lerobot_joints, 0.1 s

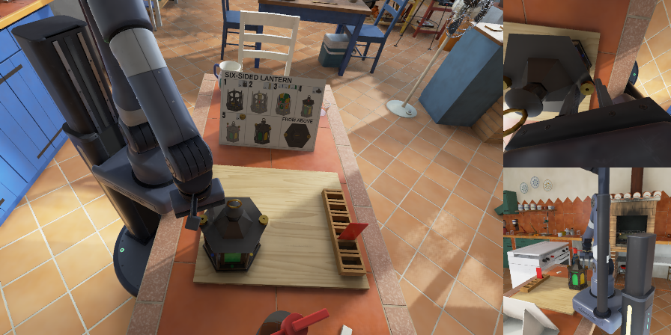R joints 26 10 119 3 49 -166, 316 -115 191, 3 2 -100, -66 -75 -4, 31. Torso joints 483. Base. Camera 521 -353 748, -24 61 -75, 89 45 8
{"j1.pos": 25.8, "j2.pos": 10.5, "j3.pos": 119.2, "j4.pos": 2.5, "j5.pos": 49.3, "j6.pos": -166.2, "grip.pos": 29, "t1.pos": 483.4, "forward.pos": 0.0, "left.pos": 0.0, "turn_left.pos": 0.0}

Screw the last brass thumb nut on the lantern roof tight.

{"j1.pos": 25.8, "j2.pos": 10.4, "j3.pos": 119.1, "j4.pos": 2.5, "j5.pos": 49.4, "j6.pos": -166.2, "grip.pos": 0, "t1.pos": 483.4, "forward.pos": 0.0, "left.pos": 0.0, "turn_left.pos": 0.0}
